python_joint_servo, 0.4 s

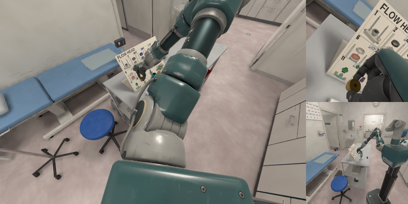R joints 36 132 -90 117 33 -9 88, 201 -596 1035, 0 0 -100, 77 -64 0, 11, tips 15 28 124, 15 63 125, 7 45 62, -11 42 56, -22 42 51. Torso joints 803. Base. Head -83 55. Camera 58 -78 1514, 7 -56 -82, -99 -12 0
arm.servo_j([0.623, 2.310, -1.574, 2.036, 0.585, -0.151, 1.537])
arm.gripper.move(0.011)
arm.move_thumb(0.015, 0.028, 0.124)
arm.move_index(0.015, 0.063, 0.125)
arm.move_middle(0.007, 0.045, 0.062)
arm.move_ring(-0.011, 0.042, 0.056)
arm.move_little(-0.022, 0.042, 0.051)
torso.move(0.803)
base.move(0.000, 0.000, 0.000)
head.move(-1.450, 0.962)

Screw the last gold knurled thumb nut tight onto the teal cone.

arm.servo_j([0.546, 2.363, -1.661, 1.836, 0.353, 0.507, 1.286])
arm.gripper.move(0.000)
arm.move_thumb(0.016, 0.040, 0.121)
arm.move_index(0.017, 0.053, 0.122)
arm.move_ring(-0.011, 0.043, 0.056)
